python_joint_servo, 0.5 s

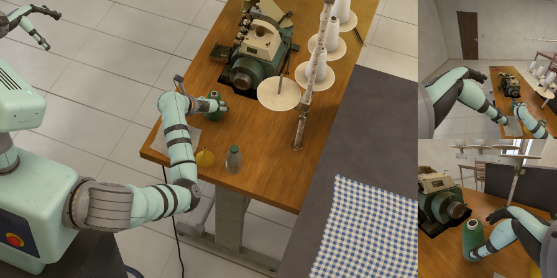R joints 43 25 -27 85 135 104 -88, 643 -248 99, 64 12 -76, 18 -98 0, 70, tips 13 -2 105, 18 80 105, 3 80 105. L joints 113 70 -39 131 -127 105 -87, 374 56 559, 25 -70 -67, -96 -29 -5, 81, tips 13 10 103, 18 -89 104, 3 -89 105. Torso joints 224. Camera -363 -681 1530, 51 23 -83, 39 -92 -1
right.servo_j([0.744, 0.432, -0.466, 1.487, 2.355, 1.817, -1.535])
right.gripper.move(0.070)
right.move_thumb(0.013, -0.002, 0.105)
right.move_index(0.018, 0.080, 0.105)
right.move_middle(0.003, 0.080, 0.105)
left.servo_j([1.974, 1.227, -0.688, 2.281, -2.221, 1.828, -1.513])
left.gripper.move(0.081)
left.move_thumb(0.013, 0.010, 0.103)
left.move_index(0.018, -0.089, 0.104)
left.move_middle(0.003, -0.089, 0.105)
torso.move(0.224)

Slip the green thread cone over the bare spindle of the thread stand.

right.servo_j([0.795, 0.373, -0.448, 1.310, 2.385, 1.669, -1.460])
right.move_middle(0.003, 0.081, 0.105)
left.servo_j([1.974, 1.228, -0.687, 2.282, -2.220, 1.828, -1.513])
